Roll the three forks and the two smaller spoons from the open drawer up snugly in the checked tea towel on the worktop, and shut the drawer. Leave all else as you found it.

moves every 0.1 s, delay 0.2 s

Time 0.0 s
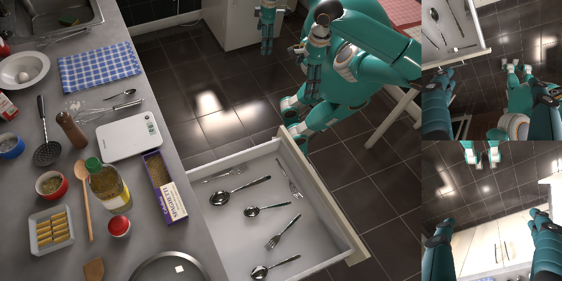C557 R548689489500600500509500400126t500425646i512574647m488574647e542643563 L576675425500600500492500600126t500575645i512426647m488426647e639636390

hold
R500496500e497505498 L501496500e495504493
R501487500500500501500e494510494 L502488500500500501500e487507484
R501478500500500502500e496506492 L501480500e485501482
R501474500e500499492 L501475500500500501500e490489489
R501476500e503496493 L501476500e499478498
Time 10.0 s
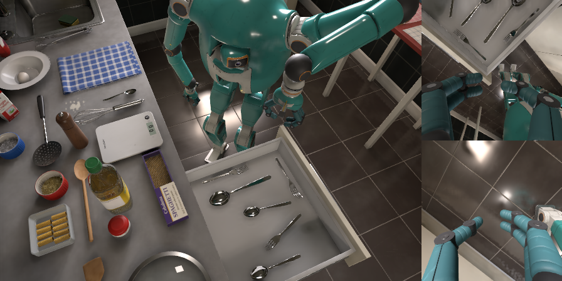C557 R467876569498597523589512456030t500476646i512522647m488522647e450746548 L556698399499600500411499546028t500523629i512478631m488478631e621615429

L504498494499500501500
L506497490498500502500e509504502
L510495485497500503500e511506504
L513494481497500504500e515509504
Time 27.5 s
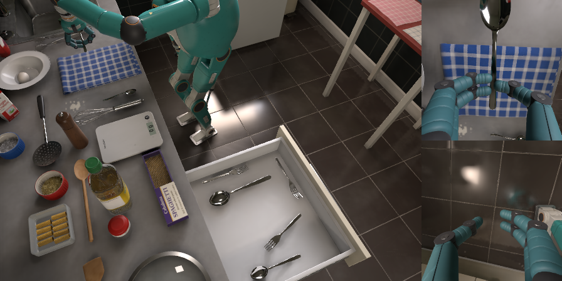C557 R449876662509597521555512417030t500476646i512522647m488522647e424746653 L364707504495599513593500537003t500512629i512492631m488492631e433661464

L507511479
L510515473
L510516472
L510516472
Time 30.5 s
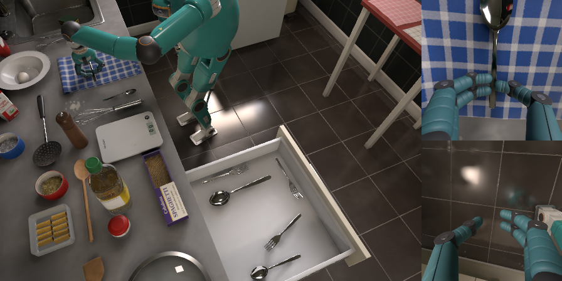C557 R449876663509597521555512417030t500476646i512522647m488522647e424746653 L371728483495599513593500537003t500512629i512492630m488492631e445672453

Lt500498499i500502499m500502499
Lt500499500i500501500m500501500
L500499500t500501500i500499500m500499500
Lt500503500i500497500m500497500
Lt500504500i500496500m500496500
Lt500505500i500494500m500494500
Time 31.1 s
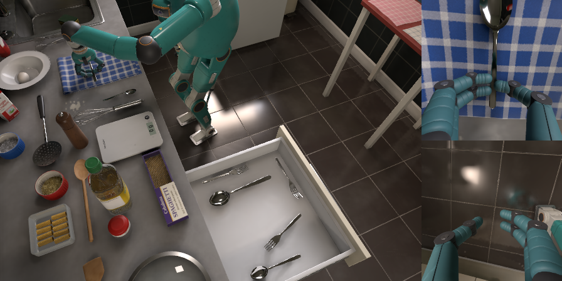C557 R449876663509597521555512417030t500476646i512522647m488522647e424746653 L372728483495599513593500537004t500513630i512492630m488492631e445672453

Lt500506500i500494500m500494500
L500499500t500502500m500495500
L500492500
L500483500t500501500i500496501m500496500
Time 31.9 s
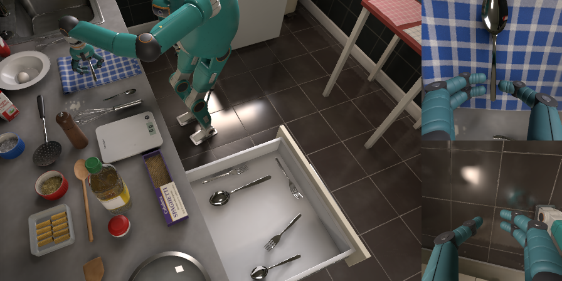C557 R449876663509597521555512417030t500476646i512522647m488522647e424746653 L372720483495599513593500537023t500521629i512481631m488481631e445667453

L543479491498490498500t500517511i500480515m500480515
L555484488498487498500t500524515i500477514m500477514
L561486487498486498500t500527511i500472509m500472509
L563486487497486497500t500528505i500476503m500476503
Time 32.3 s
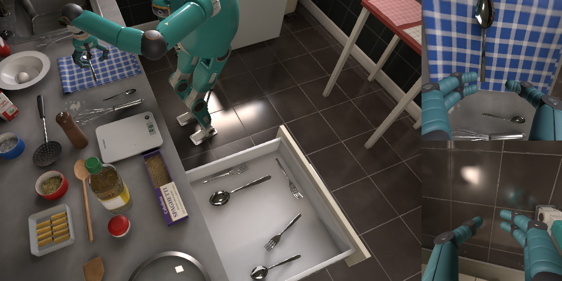C557 R449876663509597521555512417030t500476646i512522647m488522647e424746653 L389709480495599509587500550065t500540640i512459644m488458644e459661445

L562487487497486497500t500525501i500476501m500476501
L561486486497486497500
L560486487498486497500i500491499e558479497
L556488488498487497500
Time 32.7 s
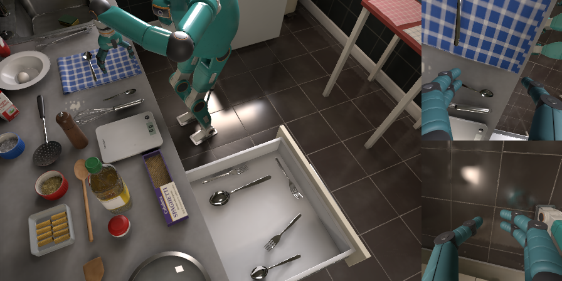C557 R449876663509597521555512417030t500476646i512522647m488522647e424746653 L416703474497600503574501567126t500573646i512428647m488428647e483655439

L543490491499490498500t500501500i500499500m500499500
L530494493499493498500
L515497496
L505499499500499499500
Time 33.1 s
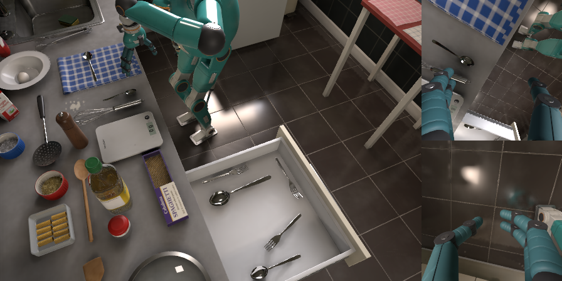C557 R449876663509597521555512417030t500476646i512522647m488522647e424746653 L435699470499600500563501578126t500575645i512426646m488426647e503648440

hold
hold
hold
B500502500
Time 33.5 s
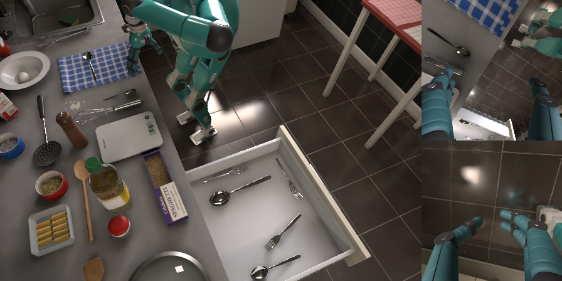C557 R449876663509597521555512417030t500476646i512522647m488522647e424746653 L437698470500600500562500578126t500575645i512426647m488425647e504648440

B500505501
B501508502
B501511503
B501515503
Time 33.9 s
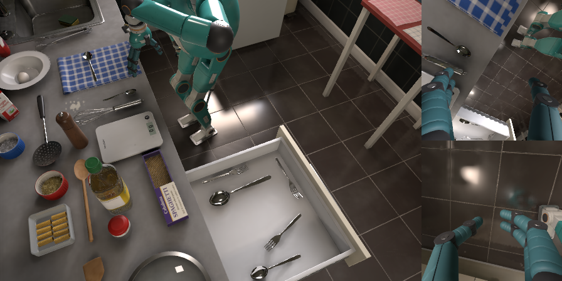C557 R450876660509597521555512417030t500476646i512522647m488522647e424746651 L438698467500600500562500578126t500575645i512426647m488426647e506648439

B501518504
B502521505
B502523506
B502526506
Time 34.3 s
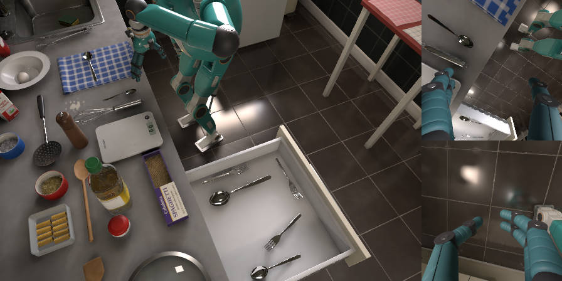C557 R452876654509597521556512418030t500476646i512522647m488522647e427746644 L443698461500600500561500579126t500575645i512426647m488426647e511648433

B502529506
B502531507
B502533507
B502534508
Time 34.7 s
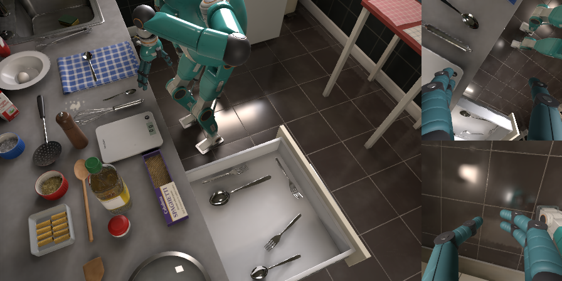C557 R456876643509597521558512419030t500476646i512522647m488522647e432746632 L451698450500600500560500580126t500575645i512426647m488426647e520648423

B503536508
B503537509
B503538509
B502539509
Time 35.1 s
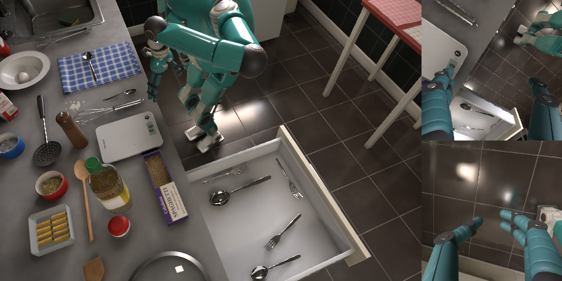C557 R463876627508597521560512421030t500476646i512522647m488522647e438746618 L463698434500600500557500582126t500575645i512426647m488426647e531648410

B502539508
B503539509
B503539509
B503538509
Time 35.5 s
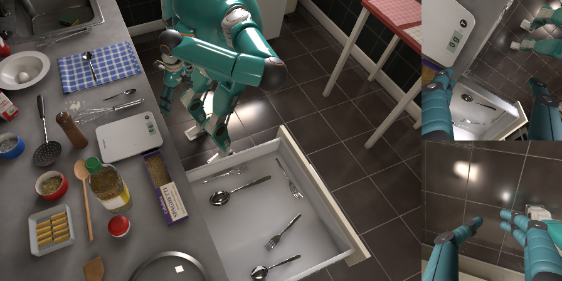C557 R469876613508597521562512422030t500476646i512522647m488522647e445746602 L474698420500600500555500583126t500575645i512426647m488426647e544648397

B503537508
B502536508
B502535508
B502534508
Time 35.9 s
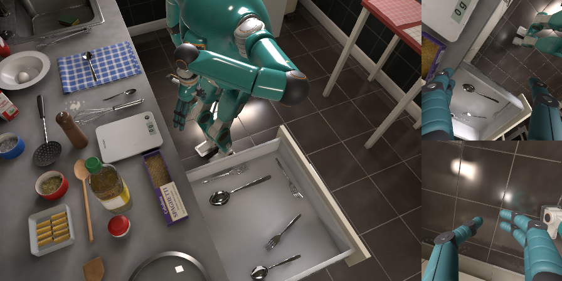C557 R476876599507597522564512424030t500476646i512522647m488522647e453746587 L486699406500600500553500585126t500575645i512426647m488426647e556648385

B502532507
B502529507
B502527506
B502525506
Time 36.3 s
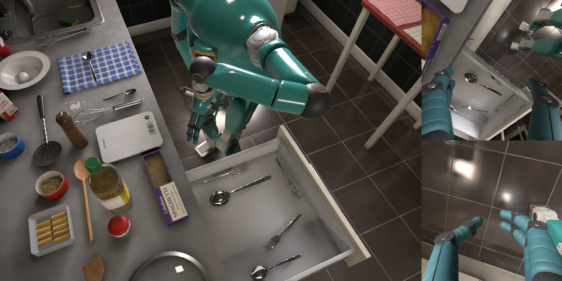C557 R483876587506597522565513425030t500476646i512522647m488522647e459746574 L497699394500600500551500586126t500575645i512426647m488426647e568648374

B502522505
B502519504
B501516503
B501513503
